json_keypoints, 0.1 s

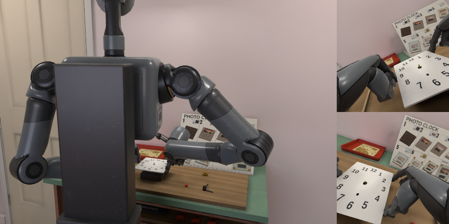R 384 -143 896, 6 33 -94, 95 -32 -5, 53, tips 13 -1 123, 28 93 125, 6 44 73, -13 40 65. L 418 22 894, 28 -29 -91, -94 12 -32, 0, tips 23 -43 81, 23 -47 124, 6 -44 75, -13 -40 66. Base. Camera -789 -277 1406, 97 12 -21, 13 -99 1
{"right": {"points": [377.1, -182.2, 1008.8, 349.9, -131.5, 897.3, 418.9, -154.8, 893.7], "thumb": [13.4, -0.9, 123.3], "index": [27.8, 93.4, 124.9], "middle": [5.6, 43.8, 73.3], "ring": [-13.1, 40.2, 65.3]}, "left": {"points": [384.9, 57.8, 1003.5, 408.7, 23.7, 890.4, 427.5, 21.2, 896.9], "thumb": [23.3, -43.4, 80.7], "index": [23.4, -46.5, 123.5], "middle": [5.6, -43.9, 74.8], "ring": [-13.1, -40.3, 66.5]}, "base": [0.0, 0.0, 0.000]}

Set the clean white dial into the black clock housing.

{"right": {"points": [376.9, -179.6, 1009.8, 349.7, -128.4, 898.6, 418.5, -151.2, 895.0], "thumb": [17.4, -1.4, 123.7], "index": [27.8, 92.4, 125.1], "middle": [5.6, 43.8, 73.7], "ring": [-13.1, 40.2, 65.9]}, "left": {"points": [383.8, 54.8, 1003.7, 407.4, 20.0, 890.8, 426.2, 17.5, 897.3], "thumb": [23.5, -44.0, 80.9], "index": [23.4, -49.0, 123.5], "middle": [5.6, -43.9, 74.7], "ring": [-13.0, -40.3, 66.4]}}
